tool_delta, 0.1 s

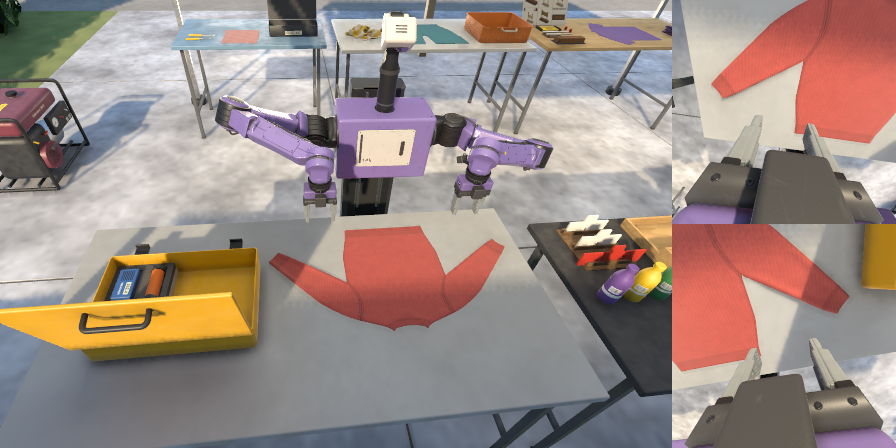R -26 807 857, 0 100 0, -100 0 -8, 70. L 433 777 874, 0 100 0, -100 0 -9, 59. Base. Camera 999, 2 70 71, 100 -3 0

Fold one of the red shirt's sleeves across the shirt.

R500504502500500502500 L499497500500500500500 B500500500
